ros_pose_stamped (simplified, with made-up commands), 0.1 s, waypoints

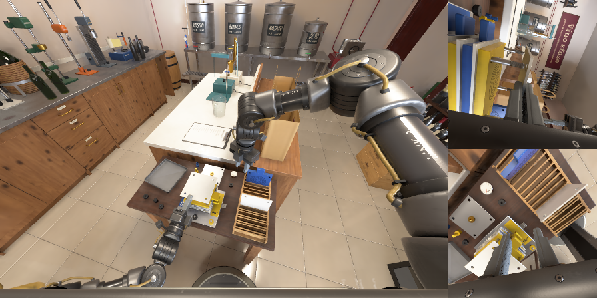R 524 -77 1102, 0 0 -100, -71 -71 0, 34. L 444 155 972, 96 -26 0, 0 0 100, 3. Base. Head 0 46. Camera 131 0 1616, 70 0 -72, 0 -100 0
right_pose: {position: {x: 0.5241, y: -0.0770, z: 1.1024}, orientation: {x: -0.924, y: 0.383, z: -0.001, w: 0.001}}
right_gripper: {position: 0.0337}
left_pose: {position: {x: 0.4443, y: 0.1552, z: 0.9718}, orientation: {x: 0.560, y: 0.429, z: 0.430, w: 0.564}}
left_gripper: {position: 0.0030}
base: {forward: 0.0000, left: 0.0000, turn_left: 0.000}
head: {pan: 0.001, tilt: 0.800}

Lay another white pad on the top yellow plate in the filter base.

right_pose: {position: {x: 0.5371, y: -0.1049, z: 1.0884}, orientation: {x: -0.841, y: 0.541, z: -0.001, w: 0.000}}
left_pose: {position: {x: 0.4441, y: 0.1560, z: 0.9672}, orientation: {x: 0.564, y: 0.424, z: 0.429, w: 0.563}}
left_gripper: {position: 0.0000}
base: {forward: 0.0006, left: 0.0000, turn_left: 0.000}
head: {pan: -0.014, tilt: 0.800}
